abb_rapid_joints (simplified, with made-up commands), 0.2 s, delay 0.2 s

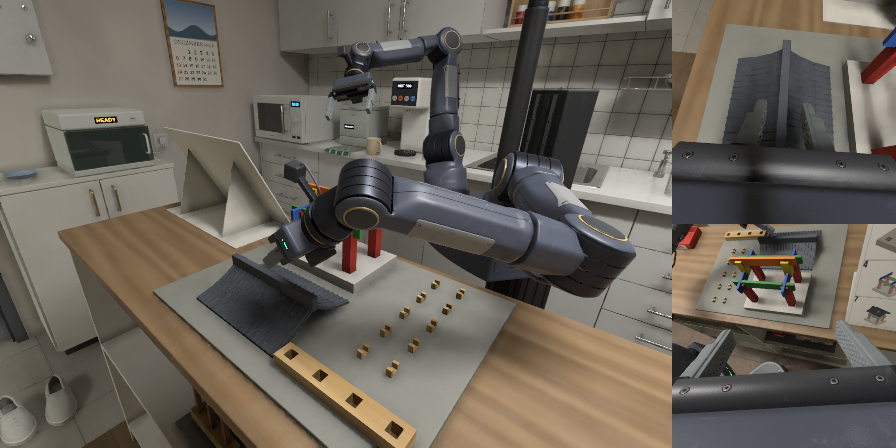R joints -33 -4 -24 105 25 59 123, 410 -108 1202, 29 70 -66, 83 -53 -19, 110. L joints 63 75 99 73 115 -69 -44, 614 333 998, 48 -58 -66, -77 -63 0, 37. Torso joints 528. Base. Camera 610 846 1269, -16 -91 -38, -99 17 1
T_ROB_R: MoveAbsJ [-32.7,-3.9,-24.4,105.0,24.9,58.9,122.7], v10, fine, tool0;
T_ROB_R: g_MoveTo 110.0;
T_ROB_L: MoveAbsJ [62.9,75.3,98.9,73.5,114.7,-69.4,-44.2], v10, fine, tool0;
T_ROB_L: g_MoveTo 36.7;
Set_torso [527.5];
Set_base [0.0,0.0,0.0];

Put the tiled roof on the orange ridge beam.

T_ROB_R: MoveAbsJ [-32.6,-3.8,-24.5,105.0,24.9,58.9,122.7], v10, fine, tool0;
T_ROB_L: MoveAbsJ [62.0,76.7,97.4,73.7,113.5,-67.6,-44.0], v100, fine, tool0;
Set_base [0.0,0.1,0.0];
